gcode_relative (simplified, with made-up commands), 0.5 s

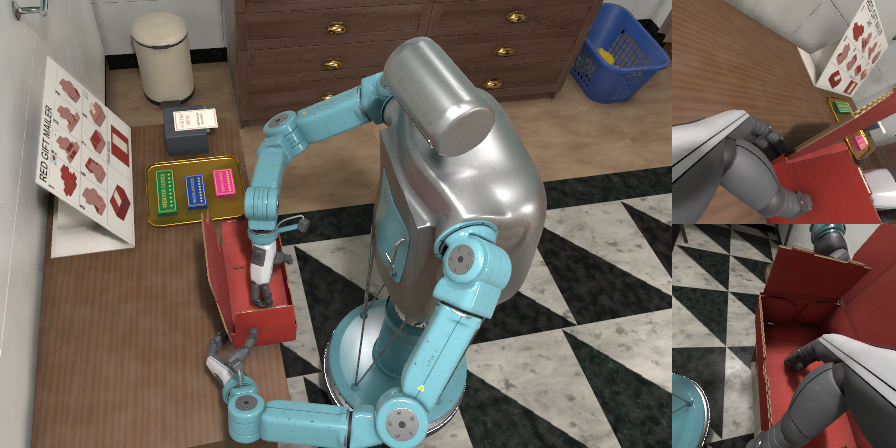R 397 13 40, -38 -12 -92, 57 75 -33, 96, tips 15 -8 123, 21 106 124, 4 108 125. L 504 145 66, -50 -85 -18, -79 36 50, 56, tips 15 -12 125, 21 -82 125, 4 -85 125. Base. Camera 534 763 1234, -20 -59 -78, -97 22 8

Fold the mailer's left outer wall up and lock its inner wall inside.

T1 M100 (middle) -0.1 -0.9 0.2
T2 G91 G1 X-2.4 Y-7.4 Z5.7 A3.1 B3.7 C15.6 S52.0
T2 M100 (thumb) -1.5 -3.1 -0.4
T2 M100 (index) 0.0 3.1 0.0
T2 M100 (middle) 0.4 -2.7 0.3
